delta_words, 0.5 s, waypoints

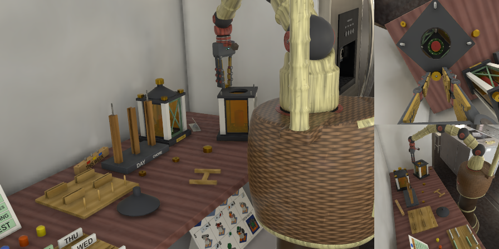R 137 473 2007, 0 100 0, -83 0 -55, 34. Base. Camera 697, -2 31 95, 100 7 0

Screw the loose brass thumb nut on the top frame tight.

R right 0 ccw 52 B500500500
